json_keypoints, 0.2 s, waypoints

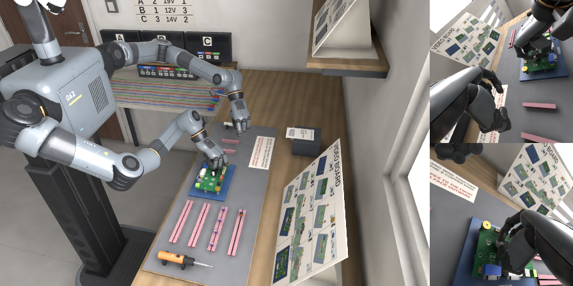R 480 147 850, 0 -7 -100, 93 -38 3, 0, tips 16 34 107, 25 54 108, 6 45 63, -14 43 56. L 537 312 914, 0 0 -100, -55 83 0, 16, tips 17 -23 108, 26 -69 109, 6 -44 75, -13 -40 66. Base. Camera 752 -691 1653, -24 75 -61, 96 26 -6
{"right": {"points": [480.6, 155.2, 969.4, 471.0, 150.3, 849.4, 489.5, 142.7, 849.9], "thumb": [16.4, 34.2, 107.0], "index": [24.6, 54.4, 108.4], "middle": [5.6, 45.1, 63.4], "ring": [-13.6, 43.1, 56.1]}, "left": {"points": [536.8, 312.3, 1033.6, 526.5, 326.8, 913.6, 546.7, 296.6, 913.7], "thumb": [17.2, -23.3, 107.7], "index": [25.9, -68.6, 109.4], "middle": [5.6, -43.8, 74.8], "ring": [-13.1, -40.2, 66.3]}, "base": [0.0, 0.0, 0.000]}

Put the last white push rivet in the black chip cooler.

{"right": {"points": [480.7, 155.5, 968.0, 470.2, 150.8, 848.1, 490.4, 142.6, 848.6], "thumb": [16.4, 32.2, 107.0], "index": [24.6, 57.0, 108.4], "middle": [5.6, 45.1, 63.3], "ring": [-13.5, 43.1, 56.0]}, "left": {"points": [536.8, 313.4, 1033.4, 526.6, 327.8, 913.4, 546.6, 297.8, 913.5], "thumb": [17.2, -24.0, 107.2], "index": [26.3, -68.9, 109.3], "middle": [5.6, -43.9, 74.1], "ring": [-13.3, -39.9, 66.2]}}
